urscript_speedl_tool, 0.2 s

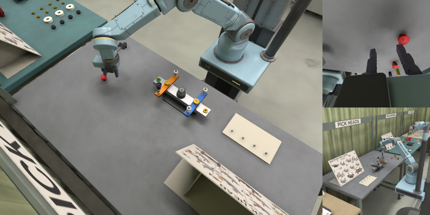R -198 699 580, 0 100 1, -99 0 16, 42. Base. Camera 775, 1 86 50, 100 -1 0

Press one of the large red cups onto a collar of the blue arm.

speedl(in_tool([-0.052, 0.171, 0.087, 0.00, 0.00, 0.00]), a=5)
rq_move(105)
set_base([0.000, 0.000, 0.00])
